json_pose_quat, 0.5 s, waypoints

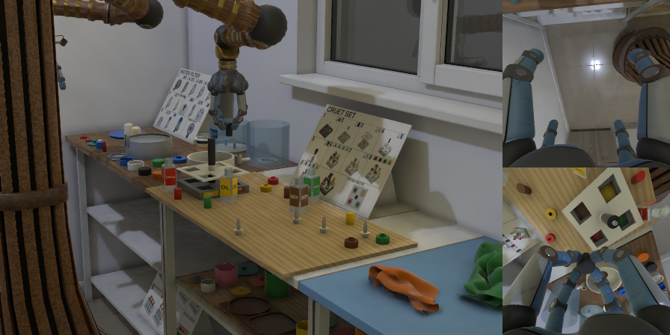R 586 79 215, 2 0 -100, -22 98 0, 30, tips 0 -26 178, 25 0 178, 0 24 178, -25 0 177. L 111 655 309, 0 0 -100, 66 -75 0, 195, tips 0 110 179, 110 0 179, 0 -110 179, -110 0 179. Base. Camera -548 -2062 698, 48 84 -25, 87 -49 0
{"right": {"position": [0.586, 0.079, 0.215], "rotation": [0.008, -0.111, 0.994, 0.001], "gripper": 0.030, "thumb": [0.000, -0.026, 0.178], "index": [0.025, 0.000, 0.178], "middle": [0.000, 0.024, 0.178], "ring": [-0.025, 0.000, 0.177]}, "left": {"position": [0.111, 0.655, 0.309], "rotation": [0.002, -0.936, -0.352, 0.000], "gripper": 0.195, "thumb": [0.000, 0.110, 0.179], "index": [0.110, 0.000, 0.179], "middle": [0.000, -0.110, 0.179], "ring": [-0.110, 0.000, 0.179]}, "base": [0.000, 0.000, 0.000]}

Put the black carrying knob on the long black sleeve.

{"right": {"position": [0.508, 0.043, 0.274], "rotation": [0.002, -0.175, 0.985, 0.000], "gripper": 0.015, "thumb": [0.000, -0.017, 0.173], "index": [0.012, 0.000, 0.171], "middle": [0.000, 0.011, 0.171], "ring": [-0.011, 0.000, 0.171]}}
